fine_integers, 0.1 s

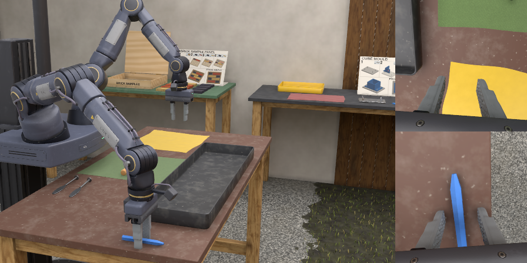R 579 -482 12, 1 0 -100, 1 -100 0, 45. L 395 324 158, 0 0 -100, -100 1 0, 44. Base. Camera 1069 -1566 618, -29 92 -25, 95 30 1
57892,-48217,1205,-31416,-99,-94,4527,39530,32447,15846,22103,-22320,-16,4357,0,0,0

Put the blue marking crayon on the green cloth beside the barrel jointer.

57879,-48148,752,-31418,-95,-76,894,39576,32441,15846,22102,-22319,-30,4357,-13,-10,1
